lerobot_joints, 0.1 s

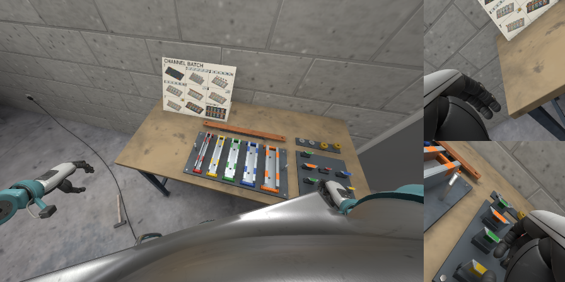R joints -62 12 32 129 12 -32 33, 140 -465 55, 9 -6 -99, 82 -56 10, 11, tips 18 28 106, 17 66 108, 6 43 74. L joints -17 51 11 118 52 -50 -1, 402 380 136, 13 -3 -99, -96 26 -14, 50, tips 15 -15 125, 21 -79 126, 4 -79 125. Torso joints 398. Base. Head -15 55. Camera 110 -19 638, 55 -15 -82, -26 -97 0
{"right_j1.pos": -61.8, "right_j2.pos": 12.3, "right_j3.pos": 31.5, "right_j4.pos": 128.5, "right_j5.pos": 12.2, "right_j6.pos": -31.9, "right_j7.pos": 33.3, "right_grip.pos": 12, "right_thumb_x.pos": 17.6, "right_thumb_y.pos": 28.1, "right_thumb_z.pos": 106.4, "right_index_x.pos": 17.3, "right_index_y.pos": 65.6, "right_index_z.pos": 108.1, "right_middle_x.pos": 6.4, "right_middle_y.pos": 43.3, "right_middle_z.pos": 73.9, "left_j1.pos": -16.8, "left_j2.pos": 50.7, "left_j3.pos": 10.8, "left_j4.pos": 117.7, "left_j5.pos": 51.5, "left_j6.pos": -50.3, "left_j7.pos": -0.6, "left_grip.pos": 52, "left_thumb_x.pos": 15.4, "left_thumb_y.pos": -14.5, "left_thumb_z.pos": 124.6, "left_index_x.pos": 21.1, "left_index_y.pos": -79.4, "left_index_z.pos": 125.7, "left_middle_x.pos": 4.4, "left_middle_y.pos": -79.4, "left_middle_z.pos": 125.4, "t1.pos": 398.5, "forward.pos": 0.0, "left.pos": 0.0, "turn_left.pos": 0.0, "pan.pos": -15.0, "tilt.pos": 55.0}

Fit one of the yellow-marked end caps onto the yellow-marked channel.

{"right_j1.pos": -61.5, "right_j2.pos": 12.3, "right_j3.pos": 31.3, "right_j4.pos": 128.2, "right_j5.pos": 12.0, "right_j6.pos": -32.0, "right_j7.pos": 33.4, "right_grip.pos": 12, "right_thumb_x.pos": 17.6, "right_thumb_y.pos": 27.6, "right_thumb_z.pos": 106.5, "right_index_x.pos": 17.1, "right_index_y.pos": 65.6, "right_index_z.pos": 108.0, "right_middle_x.pos": 6.4, "right_middle_y.pos": 43.3, "right_middle_z.pos": 73.8, "left_j1.pos": -16.8, "left_j2.pos": 50.7, "left_j3.pos": 10.8, "left_j4.pos": 117.7, "left_j5.pos": 51.5, "left_j6.pos": -50.3, "left_j7.pos": -0.6, "left_grip.pos": 53, "left_thumb_x.pos": 15.4, "left_thumb_y.pos": -14.4, "left_thumb_z.pos": 124.7, "left_index_x.pos": 20.6, "left_index_y.pos": -78.8, "left_index_z.pos": 125.7, "left_middle_x.pos": 4.3, "left_middle_y.pos": -80.2, "left_middle_z.pos": 125.4, "t1.pos": 398.8, "forward.pos": 0.0, "left.pos": 0.0, "turn_left.pos": 0.0, "pan.pos": -15.0, "tilt.pos": 55.0}
